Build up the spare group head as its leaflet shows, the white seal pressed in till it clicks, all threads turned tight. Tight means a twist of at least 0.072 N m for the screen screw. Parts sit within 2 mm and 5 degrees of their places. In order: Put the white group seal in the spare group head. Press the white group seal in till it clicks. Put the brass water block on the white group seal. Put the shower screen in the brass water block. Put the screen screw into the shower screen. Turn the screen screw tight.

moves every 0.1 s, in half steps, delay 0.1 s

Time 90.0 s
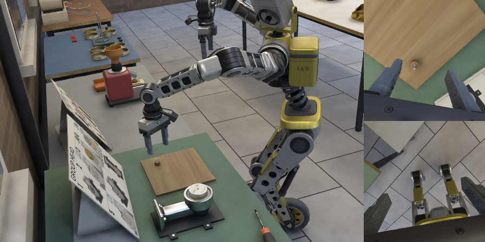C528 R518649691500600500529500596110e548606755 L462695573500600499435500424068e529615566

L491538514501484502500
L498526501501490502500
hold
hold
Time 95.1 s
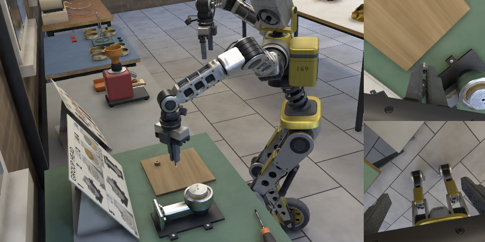C528 R518649691500600500529500596110e548606755 L480688539500600500580500439007e544607560

L518492463500462500500
L517492464500462500500
L518492466500464500500
L518492466500464500500
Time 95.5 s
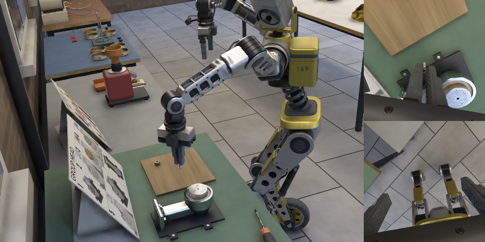C528 R518649691500600500529500596110e548606755 L484686532500600500593500464007e546607560

L518492466500464500500
L518492466500462500500
L518492466499462498500
L517492467499464498500
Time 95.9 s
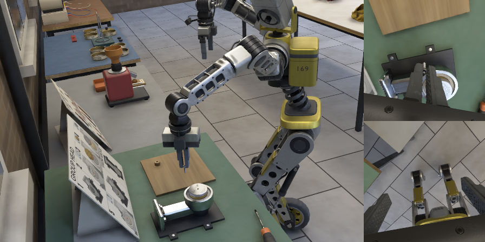C528 R518649691500600500529500596110e548606755 L488684524500600500600500491007e547606560

L515492468500464500500
L515494471500464500500
L515496471500464500500
L513496473500462500500
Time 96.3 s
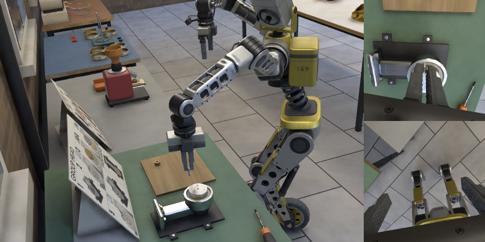C528 R518649691500600500529500596110e548606755 L491683518500600500598500518007e547607559

L513496475500462500500
L511498480500464500500
L513498478500464500500
L515502471499464498500
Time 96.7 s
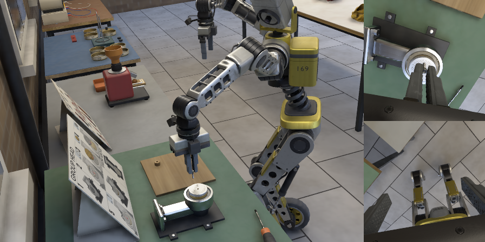C528 R518649691500600500529500596110e548606755 L493682514500600500591500541007e546608559

L517506464499464498500
L512514474500464500500
L506518489500466500500
L503518497500472500500
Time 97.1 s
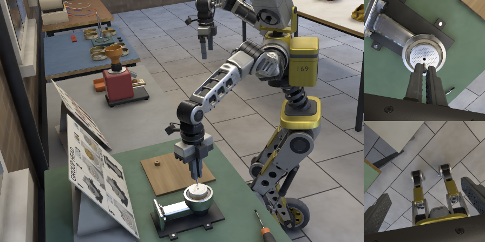C528 R518649691500600500529500596110e548606755 L496684508500600500577500564007e545610558

L500514500500480500500
hold
hold
hold
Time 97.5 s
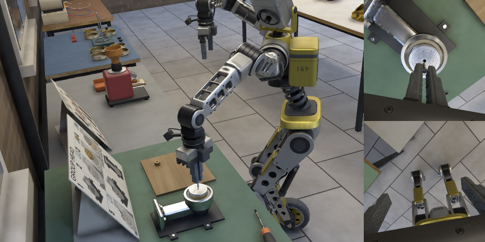C528 R518649691500600500529500596110e548606755 L497687508500600500568500573007e544611558

L498504501
L497510503
L498514501
L500512500
L500508500
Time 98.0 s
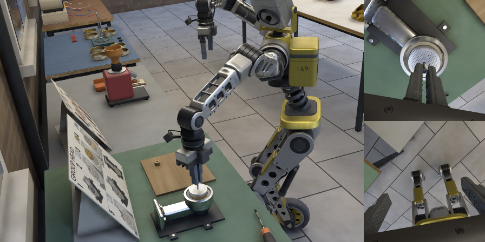C528 R518649691500600500529500596110e548606755 L496689508500600500568500573007e544612558

hold
hold
hold
L500512500
L500522500
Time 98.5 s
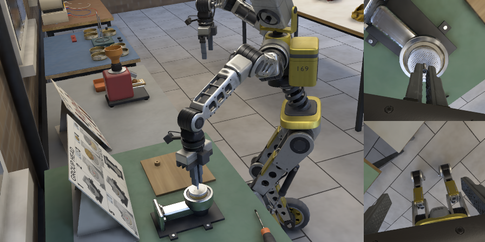C528 R518649691500600500529500596110e548606755 L496690508500600500568500573007e544612557

L500522500
L500514500
L500506500
hold
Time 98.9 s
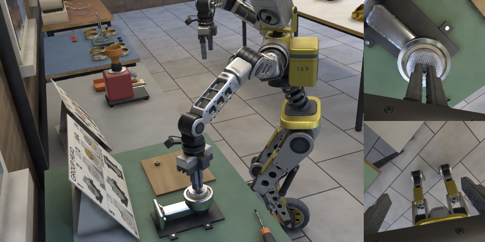C528 R518649691500600500529500596110e548606755 L496694508500600500569500573007e544614557

hold
L501502502500544500500
L501502502500590500500
L501502502500608500500
L501502502500610500500
